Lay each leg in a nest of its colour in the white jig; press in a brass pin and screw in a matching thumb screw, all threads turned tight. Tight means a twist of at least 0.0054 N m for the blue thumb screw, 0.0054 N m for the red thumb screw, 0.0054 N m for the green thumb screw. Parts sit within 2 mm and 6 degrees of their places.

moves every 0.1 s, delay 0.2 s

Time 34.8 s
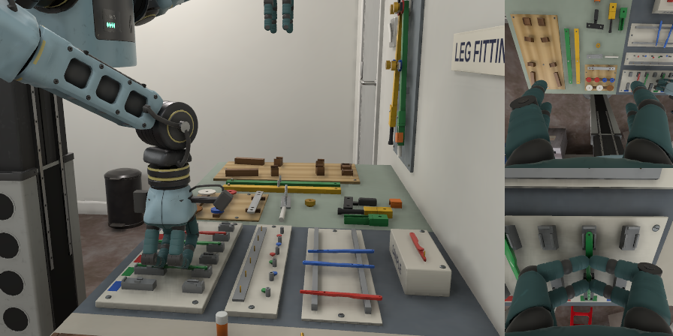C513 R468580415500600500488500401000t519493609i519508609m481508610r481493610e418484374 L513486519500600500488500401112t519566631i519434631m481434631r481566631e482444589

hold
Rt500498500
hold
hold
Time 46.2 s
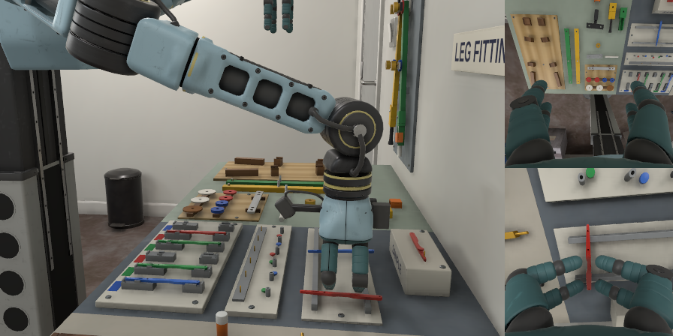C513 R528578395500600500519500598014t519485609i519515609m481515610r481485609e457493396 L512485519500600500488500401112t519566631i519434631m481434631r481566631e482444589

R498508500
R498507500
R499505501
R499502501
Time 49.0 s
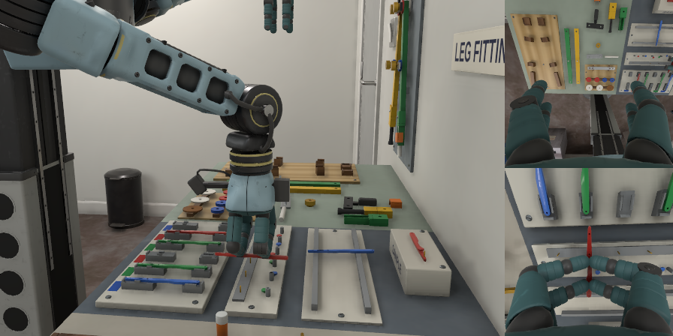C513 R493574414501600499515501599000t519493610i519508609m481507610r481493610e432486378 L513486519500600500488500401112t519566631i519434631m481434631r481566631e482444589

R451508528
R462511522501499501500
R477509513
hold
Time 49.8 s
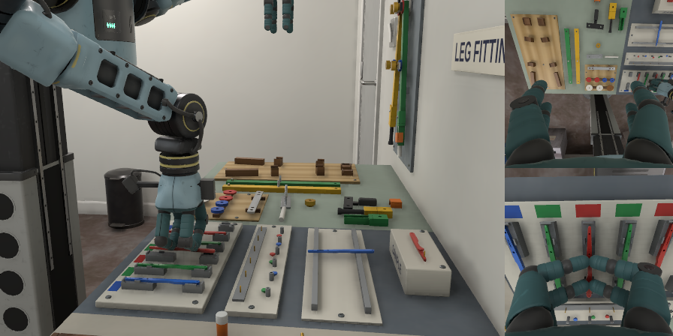C513 R470578427500600500514500599000t519493610i519508609m481507610r481493610e425486376 L513486519500600500488500401112t519566631i519434631m481434631r481566631e482444588

R499503500500498500500
R499504500
R499504501
R499503501
R498502501
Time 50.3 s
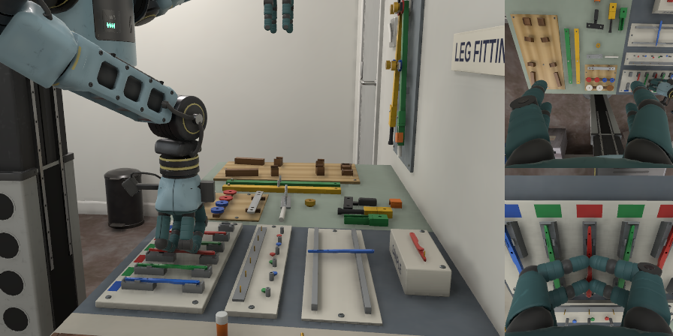C513 R470579426500600500512500599000t519493610i519508609m481507610r481493610e426487376 L513486519500600500488500401112t519566631i519434631m481434631r481566631e482444589

R498501501
R497501501t500505496i500492494m500491494r500508494
Rt500502499i500497498m500497498r500503498
Rt500499500i500501500m500501500r500499500
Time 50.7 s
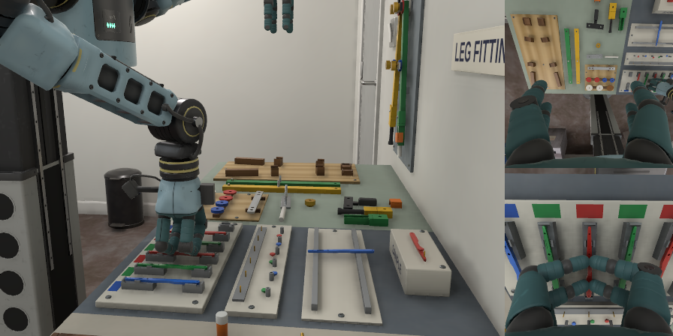C513 R470580427500600500512500599000t519493610i519508610m481507610r481493610e426487376 L513485519500600500488500401112t519566631i519434631m481434631r481566631e482444589

Rt500496500i500504500m500504500r500496500
Rt500494500i500506500m500506500r500494500
Rt500493500i500506500m500508500r500492500
Rm500505500r500495500
Rt500498499m500502499r500498499
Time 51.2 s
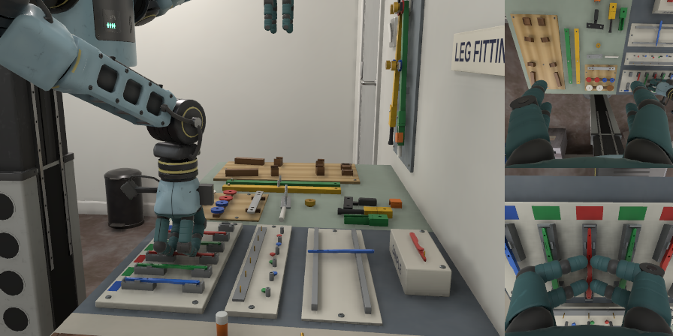C513 R469580427500600500512500599006t519489610i519512610m481511610r481489610e426487376 L512486519500600500488500401112t519566631i519434631m481434631r481566631e482444589

hold
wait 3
R507493501t500499500m500501500r500499500
R518488502499499500500
R535487503499498500500
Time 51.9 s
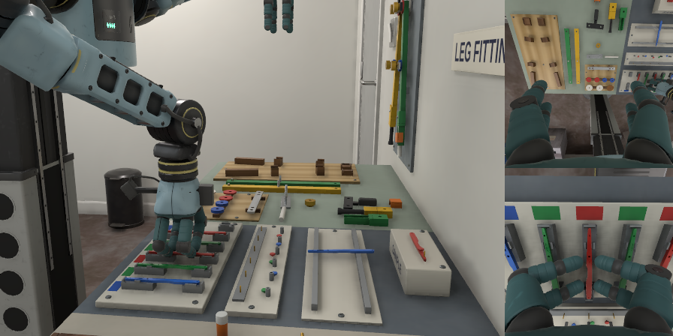C513 R470580427500600500512500599012t519486609i519514610m481514609r481486609e426487376 L512485519500600500488500401112t519566631i519434631m481434631r481566631e482444589

R549491504e533506512
R560494505500498500500
R564496505500497500500
R565497505500497499500
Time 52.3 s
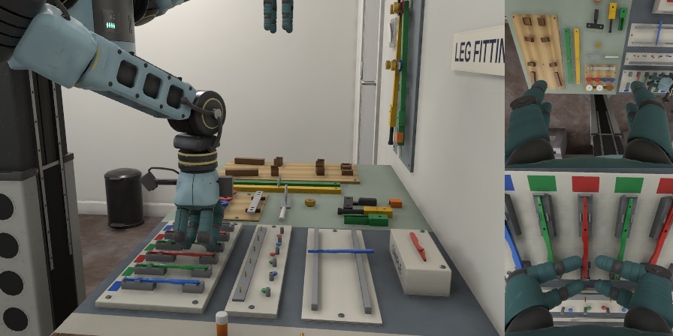C513 R482576427499600500510500599013t519485609i519514610m481515609r481485609e435489380 L512485519500600500488500401112t519566631i519434631m481434631r481566631e482444589

R566497505500497499500
R566498506
R566499506500497499500
R564501506
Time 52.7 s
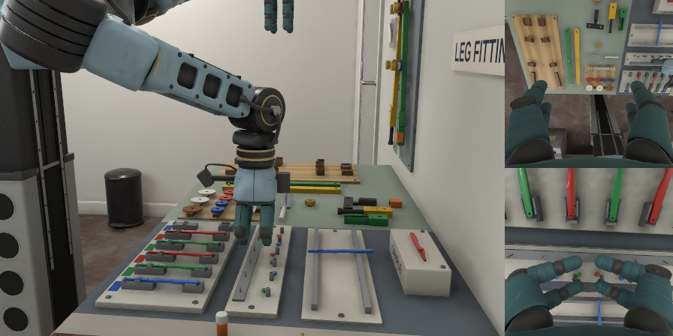C513 R504576429499600500507500600013t519485609i519514610m481515609r481485609e449492389 L513486519500600500488500401112t519566631i519434631m481434631r481566631e482444589

R560502505500498499500
R549505504499498498500
R537506503499498498500
R522505501
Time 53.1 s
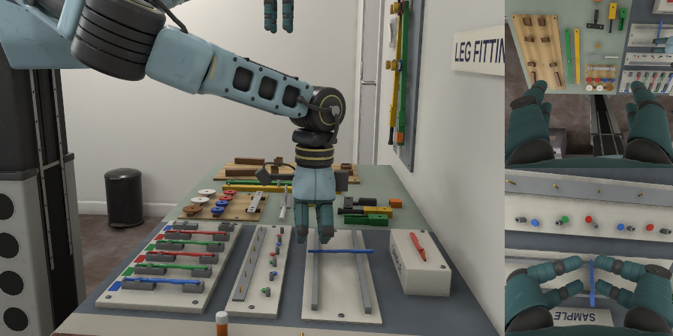C513 R526576431498600501504499600013t519485609i519514610m481515609r481485609e462495404 L513486520500600500488500401112t519566631i519434631m481434631r481566631e482444589

hold
hold
R499500500
hold
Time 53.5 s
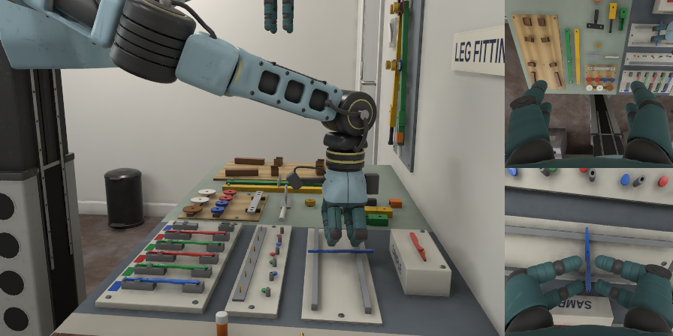C513 R534578432499600500503500600013t519485609i519514610m481515609r481485609e466496410 L513486520500600500488500401112t519566631i519434631m481434631r481566631e482444589

hold
R499503500
R499506500
R499508500
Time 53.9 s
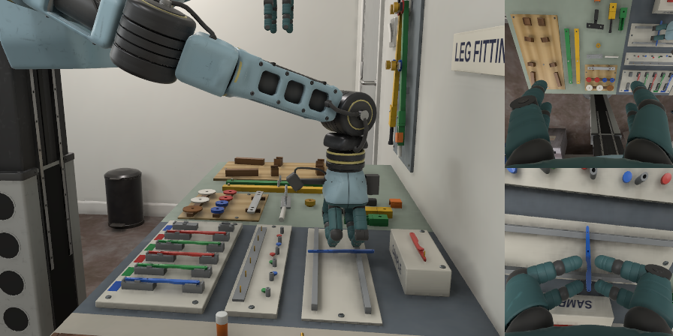C513 R534578432500600500503500600013t519485609i519514610m481515609r481485609e466496410 L513486520500600500488500401112t519566631i519434631m481434631r481566631e482444589

R499508500
R499505500
hold
R499500500
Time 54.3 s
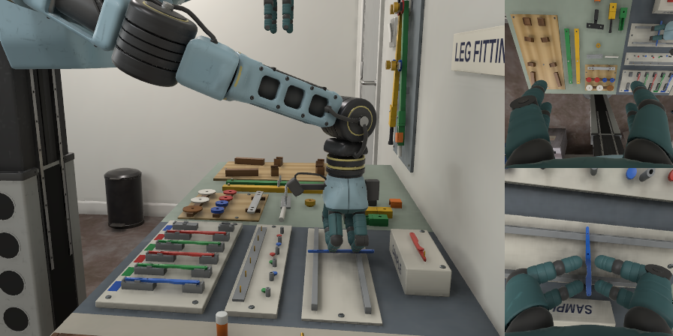C513 R534581432500600500503500600013t519485609i519514610m481515609r481485609e466497411 L513486520500600500488500401112t519566631i519434631m481434631r481566631e482444589

Rt500505500i500494499m500495500r500505500
hold
Rt500505500m500495500
Rt500505500i500495500m500495500r500505500
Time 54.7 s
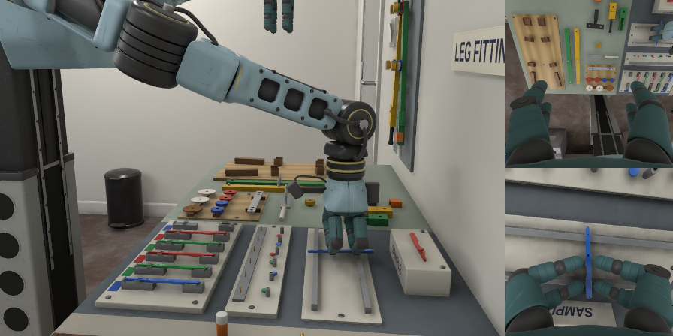C513 R534582432500600500503500600006t519488609i519511609m481512609r481488609e466497411 L513486520500600500488500401112t519566631i519434631m481434631r481566631e482444589

Rt500505500i500495500m500495500r500505500
Rt500505500m500495500r500505500
Rt500500499i500499500m500500499r500500499
Rt500502497i500496496m500497497r500503497
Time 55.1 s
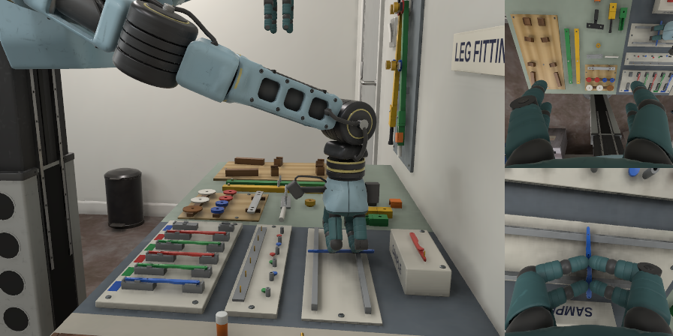C513 R534581432500600500503500600000t519493610i519507610m481507609r481493609e466497411 L512485520500600500488500401112t519566631i519434631m481434631r481566631e482444589

Ri500495496
Rt500503498m500496498r500504498
R498498500t500504498r500504497
R494491502i500494496m500495497r500505497
